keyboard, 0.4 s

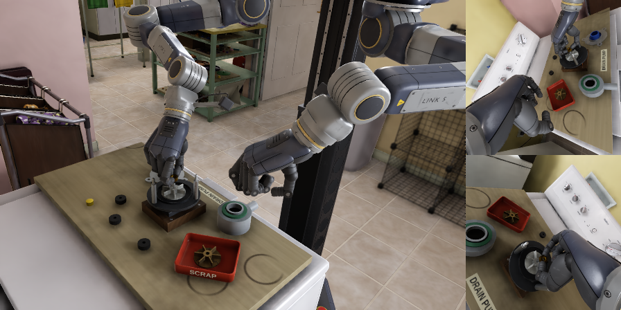R -100 462 679, 0 100 0, -29 0 -96, 4, tips 17 33 106, 18 59 108, 6 45 63, -10 43 56, -22 42 51. L 76 374 519, -1 100 0, 100 1 -9, 18, tips 17 -24 107, 17 -70 108, 6 -43 74, -10 -41 66, -21 -40 59. Base. Camera 567, 4 49 87, 100 -7 0

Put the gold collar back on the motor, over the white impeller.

R> x4 L> z71 thumb 1 33 16 index 5 -33 14 middle -1 -51 51
